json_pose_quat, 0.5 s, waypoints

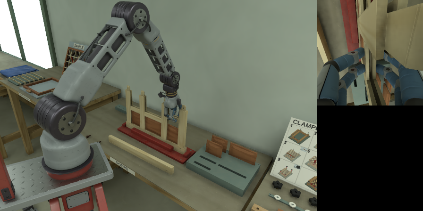R 381 -570 227, 9 -19 -98, 40 -89 21, 15, tips 19 -15 146, 18 16 146, -18 15 146, -18 -16 146. Base. Camera -582 21 872, 79 -41 -45, -45 -89 1
{"arm": {"position": [0.381, -0.570, 0.227], "rotation": [0.103, 0.972, 0.210, 0.022], "gripper": 0.015, "thumb": [0.019, -0.015, 0.146], "index": [0.018, 0.016, 0.146], "middle": [-0.018, 0.015, 0.146], "ring": [-0.018, -0.016, 0.146]}, "base": [0.000, 0.000, 0.000]}

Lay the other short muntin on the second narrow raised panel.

{"arm": {"position": [0.381, -0.569, 0.185], "rotation": [0.108, 0.971, 0.210, 0.023], "gripper": 0.001, "thumb": [0.019, -0.004, 0.141], "index": [0.018, 0.001, 0.140], "middle": [-0.018, 0.002, 0.141], "ring": [-0.018, 0.000, 0.140]}}
